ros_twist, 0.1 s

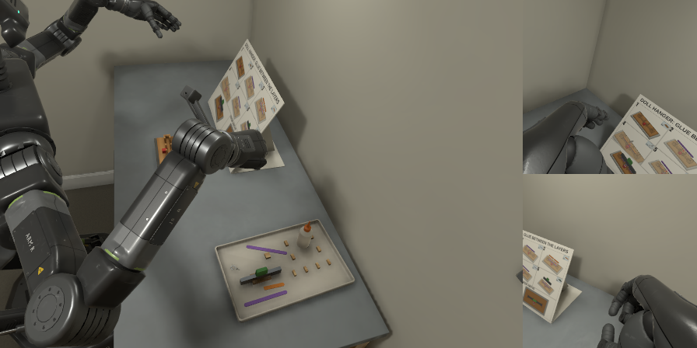R 452 -377 308, 14 49 -86, 99 -12 9, 4, tips 18 32 105, 18 59 107, 6 44 73, -10 40 65, -22 39 59. L 541 228 330, 46 -64 -61, -78 -63 7, 96, tips 15 12 123, 21 -106 124, 4 -106 125, -13 -107 122, -28 -104 102. Base. Camera 151 -847 818, 44 55 -71, 84 -54 9

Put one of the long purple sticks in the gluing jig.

right_twist: {linear: {x: 0.053, y: -0.081, z: -0.105}, angular: {x: -0.37, y: -0.06, z: 0.60}}
right_gripper: {position: 0.006}
right_thumb: {thumb_x: 0.000, thumb_y: 0.000, thumb_z: 0.000}
right_index: {index_x: 0.000, index_y: 0.000, index_z: 0.000}
right_middle: {middle_x: 0.003, middle_y: 0.000, middle_z: 0.010}
right_ring: {ring_x: 0.000, ring_y: 0.000, ring_z: 0.000}
right_little: {little_x: 0.000, little_y: 0.000, little_z: 0.000}
left_twist: {linear: {x: 0.000, y: 0.000, z: 0.000}, angular: {x: 0.00, y: 0.00, z: 0.00}}
left_gripper: {position: 0.096}
left_thumb: {thumb_x: 0.000, thumb_y: 0.000, thumb_z: 0.000}
left_index: {index_x: 0.000, index_y: 0.000, index_z: 0.000}
left_middle: {middle_x: 0.000, middle_y: 0.000, middle_z: 0.000}
left_ring: {ring_x: 0.000, ring_y: 0.000, ring_z: 0.000}
left_little: {little_x: 0.000, little_y: 0.000, little_z: 0.000}
cmd_vel: {linear: {x: 0.000, y: 0.000}, angular: {z: 0.00}}
